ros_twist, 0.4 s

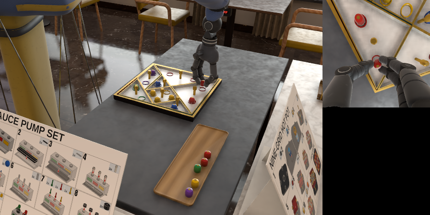R 729 -185 57, -3 4 -100, -66 75 5, 12, tips 0 -18 177, 15 16 178, -15 17 178. Base. Camera 590 -1496 737, -3 85 -53, 100 5 2

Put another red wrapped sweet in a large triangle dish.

twist: {linear: {x: 0.000, y: -0.001, z: -0.039}, angular: {x: 0.00, y: 0.00, z: -0.01}}
gripper: {position: 0.000}
thumb: {thumb_x: 0.000, thumb_y: 0.000, thumb_z: 0.000}
index: {index_x: 0.000, index_y: 0.000, index_z: 0.000}
middle: {middle_x: 0.000, middle_y: 0.000, middle_z: 0.000}
cmd_vel: {linear: {x: 0.000, y: 0.000}, angular: {z: 0.000}}
